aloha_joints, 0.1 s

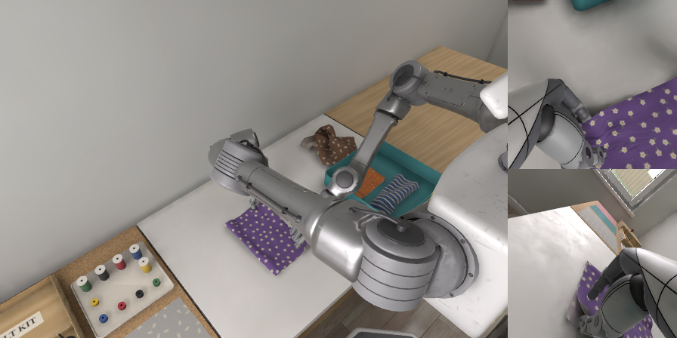R joints 71 34 -118 103 -39 -13 96, 430 65 825, 16 21 -96, -5 98 21, 14, tips 15 29 134, 17 72 135, 7 47 80, -11 44 71. L joints 80 18 -120 41 -46 62 127, 628 80 825, -29 53 -79, -5 82 57, 14, tips 15 -29 134, 16 -72 135, 7 -47 80, -11 -44 71. Torso joints 798. Base. Camera -22 549 1783, 58 -41 -70, -62 -79 -5
[1.403, 0.317, -2.088, 0.718, -0.806, 1.086, 2.209, 0.13, 0.015, -0.029, 0.134, 0.016, -0.072, 0.135, 0.007, -0.047, 0.080, -0.011, -0.044, 0.071, 1.236, 0.597, -2.056, 1.801, -0.679, -0.227, 1.675, 0.14, 0.015, 0.029, 0.134, 0.017, 0.072, 0.135, 0.007, 0.047, 0.080, -0.011, 0.044, 0.071, 0.798, 0.000, 0.000, 0.000]

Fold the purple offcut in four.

[1.409, 0.322, -2.087, 0.729, -0.808, 1.085, 2.215, 0.13, 0.015, -0.029, 0.134, 0.016, -0.071, 0.136, 0.007, -0.047, 0.080, -0.011, -0.044, 0.071, 1.232, 0.606, -2.053, 1.805, -0.683, -0.222, 1.672, 0.14, 0.015, 0.029, 0.134, 0.017, 0.072, 0.135, 0.007, 0.047, 0.080, -0.011, 0.043, 0.071, 0.798, 0.000, 0.000, 0.000]
